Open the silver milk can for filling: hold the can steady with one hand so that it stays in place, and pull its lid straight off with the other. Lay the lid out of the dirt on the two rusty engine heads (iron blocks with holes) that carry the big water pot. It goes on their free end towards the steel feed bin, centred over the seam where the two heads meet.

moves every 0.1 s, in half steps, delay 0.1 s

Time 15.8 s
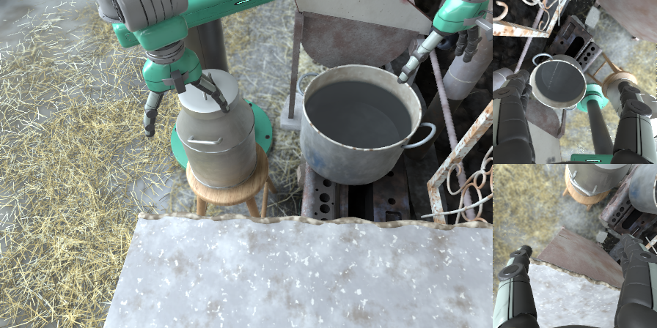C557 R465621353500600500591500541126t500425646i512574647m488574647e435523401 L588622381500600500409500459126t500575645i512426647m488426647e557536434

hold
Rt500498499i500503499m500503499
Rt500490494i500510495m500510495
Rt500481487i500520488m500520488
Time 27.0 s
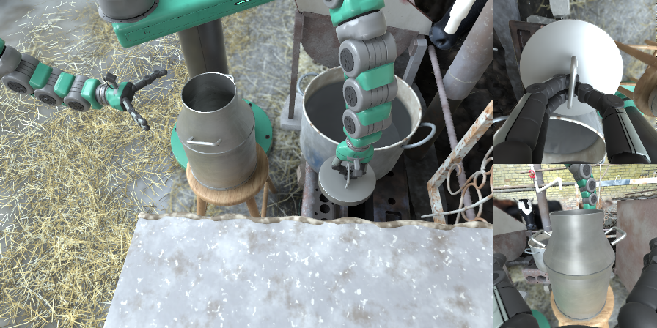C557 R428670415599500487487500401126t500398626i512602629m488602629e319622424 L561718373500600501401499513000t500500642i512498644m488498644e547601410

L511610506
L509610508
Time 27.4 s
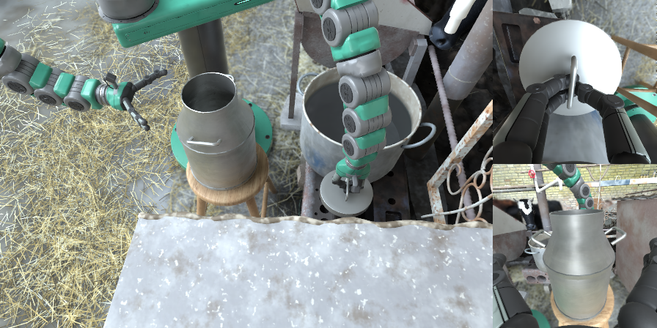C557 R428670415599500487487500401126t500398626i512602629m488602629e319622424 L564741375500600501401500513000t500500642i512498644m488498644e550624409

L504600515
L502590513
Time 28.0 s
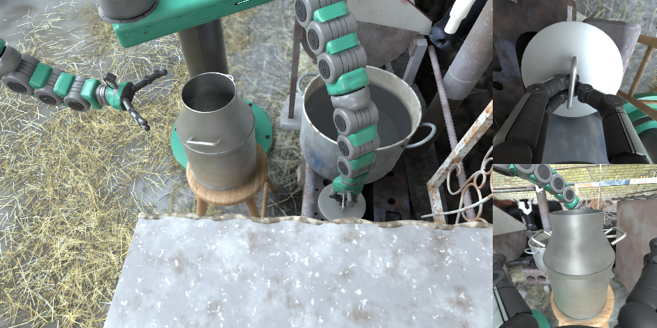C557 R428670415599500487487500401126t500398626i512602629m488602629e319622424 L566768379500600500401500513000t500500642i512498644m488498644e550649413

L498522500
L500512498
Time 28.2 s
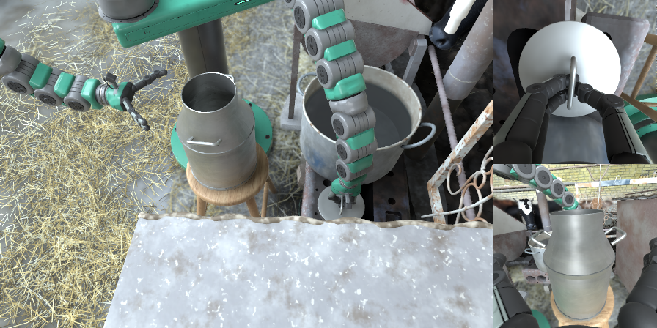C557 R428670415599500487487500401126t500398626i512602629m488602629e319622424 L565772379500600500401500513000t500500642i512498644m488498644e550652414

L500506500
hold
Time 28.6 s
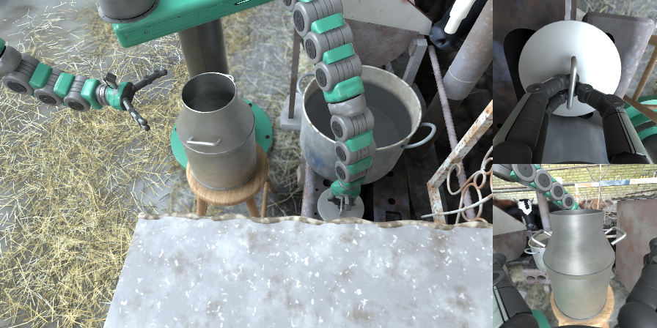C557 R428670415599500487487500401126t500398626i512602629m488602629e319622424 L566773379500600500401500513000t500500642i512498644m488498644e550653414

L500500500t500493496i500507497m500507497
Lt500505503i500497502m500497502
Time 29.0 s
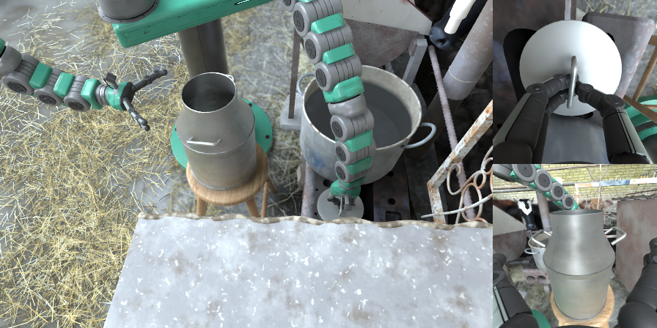C557 R428670415599500487487500401126t500398626i512602629m488602629e319622424 L566773379500600500401500513000t500503643i512496646m488496646e550653414

Lt500519502i500482501m500482501
Lt500513501
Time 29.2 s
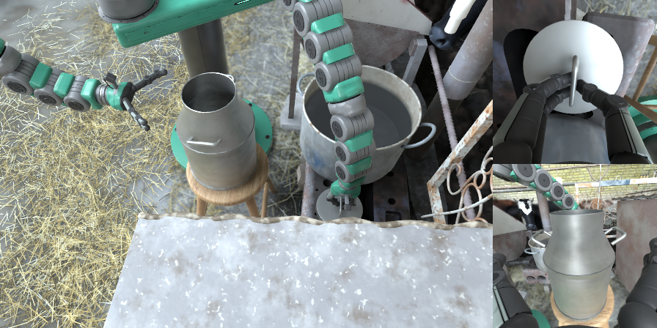C557 R428670415599500487487500401126t500398626i512602629m488602629e319622424 L566773379500600500401500513008t500514645i512488646m488488646e550653414

Li500492500
Lt500503500m500497500
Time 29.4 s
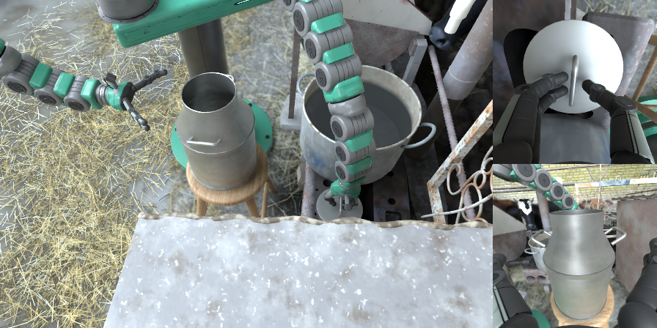C557 R428670415599500487487500401126t500398626i512602629m488602629e319622424 L566773379500600500401500513026t500522646i512479647m488479647e550653414

hold
hold
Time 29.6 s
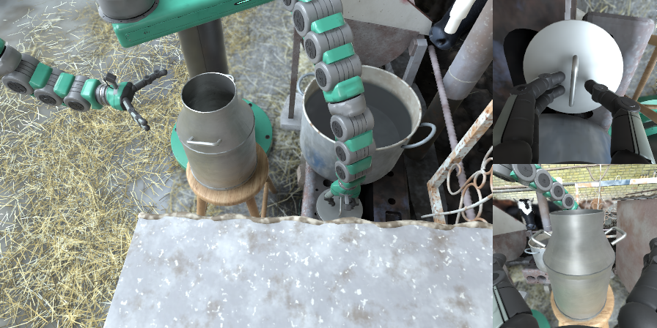C557 R428670415599500487487500401126t500398626i512602629m488602629e319622424 L566773379500600500401500513029t500524646i512478647m488477647e550653414

L500492500
L500476500
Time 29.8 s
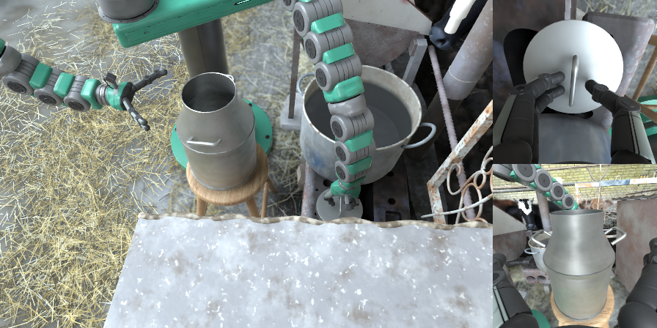C557 R428670415599500487487500401126t500398626i512602629m488602629e319622424 L565773379500600500401500513029t500524646i512477647m488477647e550652414

L500456498
L501438496
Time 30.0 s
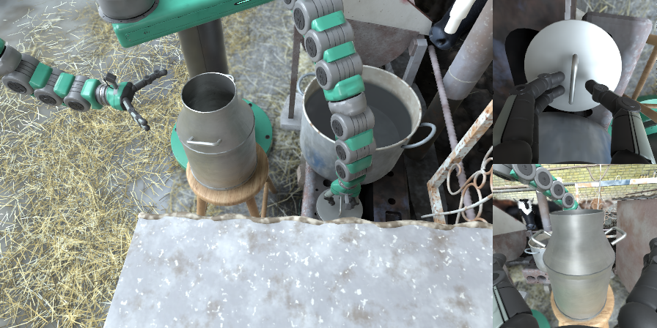C557 R429670415599500487487500401126t500398626i512602629m488602629e319622424 L565771379500600500401500513029t500524646i512477647m488477647e550651414

L498426498
L499416494
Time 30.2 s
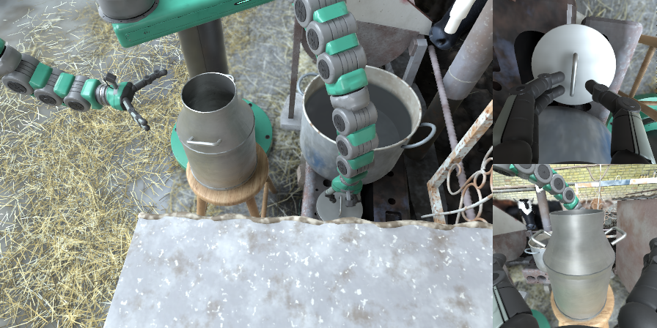C557 R428670415599500488488500401126t500398626i512602629m488602629e319622424 L565763379500600500401500513029t500524646i512477647m488477647e550639412

L497410493
L498408489
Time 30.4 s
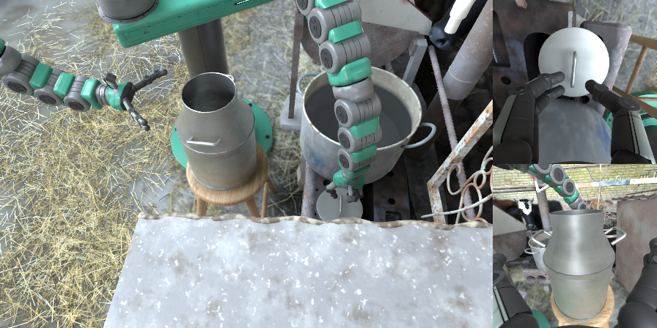C557 R428670415599500488488500401126t500398626i512602629m488602629e319622424 L565756379500600499401500513029t500524646i512477647m488477647e550634411

L496414489
L496422487
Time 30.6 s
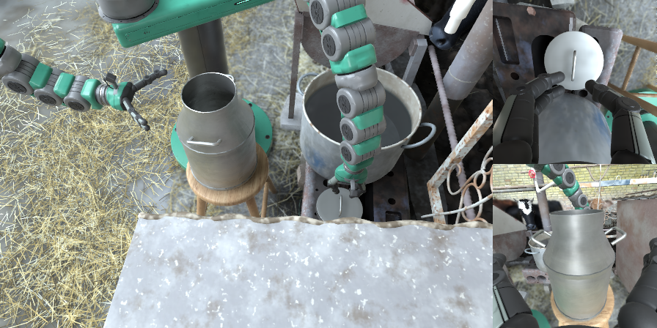C557 R429670415599500488488500401126t500398626i512602629m488602629e319622424 L565744378500600499401500513029t500524646i512477647m488477647e550620410

L498438489
L499454492
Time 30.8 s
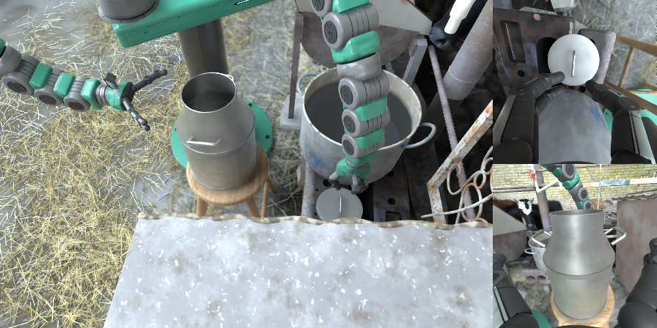C557 R428670415599500488488500401126t500398626i512602629m488602629e319622424 L565736376500600499401500513029t500524646i512477647m488477647e550613410

L499470494
L498488498
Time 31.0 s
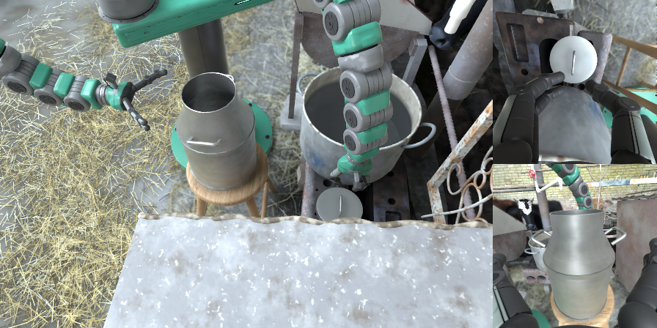C557 R428670415599500488488500401126t500398626i512602629m488602629e319622424 L565732376500600499401500513029t500524646i512477647m488477647e549611410

hold
hold
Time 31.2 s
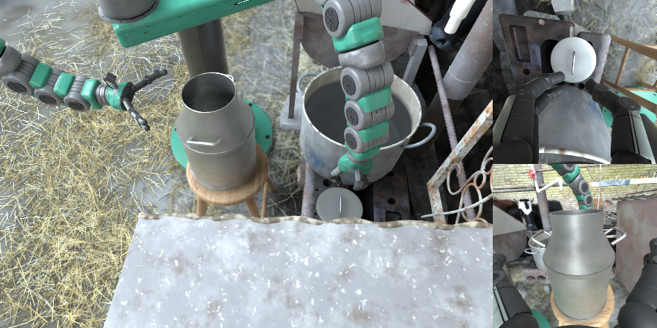C557 R429670415599500487487500401126t500398626i512602629m488602629e319622424 L564731375500600500401500513029t500524646i512477647m488477647e549610410

hold
L500500500
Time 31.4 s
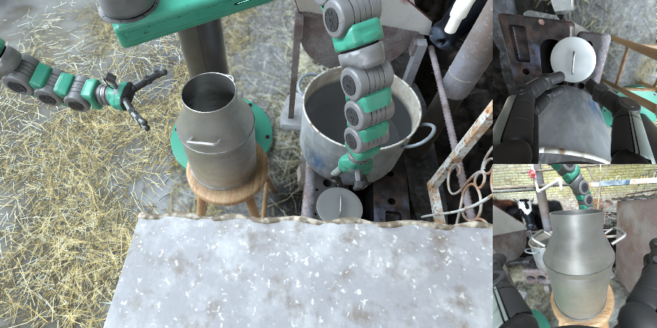C557 R428670415599500487487500401126t500398626i512602629m488602629e319622424 L564731375500600500401500513029t500524646i512477647m488477647e549610410

hold
hold
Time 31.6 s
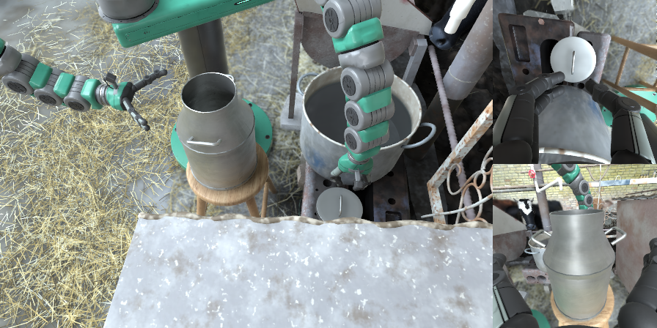C557 R428670415599500487487500401126t500398626i512602629m488602629e319622424 L564731375500600500401500513029t500524646i512477647m488477647e549610410

hold
hold
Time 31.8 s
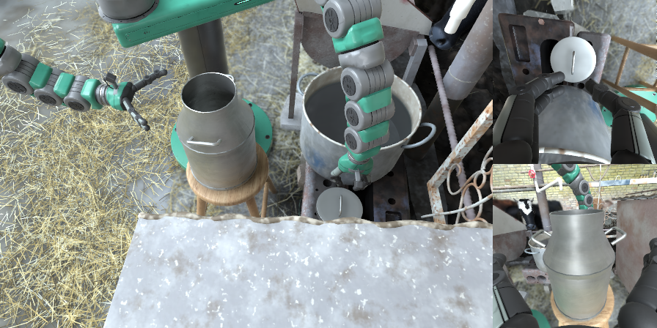C557 R428670415599500487487500401126t500398626i512602629m488602629e319622424 L564731375500600500401500513029t500524646i512477647m488477647e549610410

hold
hold
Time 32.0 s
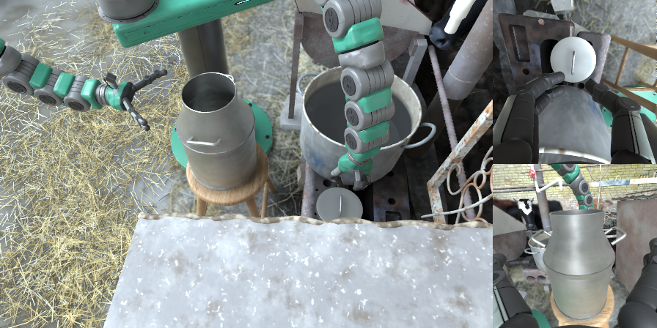C557 R429670415599500487487500401126t500398626i512602629m488602629e319622424 L564731375500600500401500513029t500524646i512477647m488477647e549610410

done
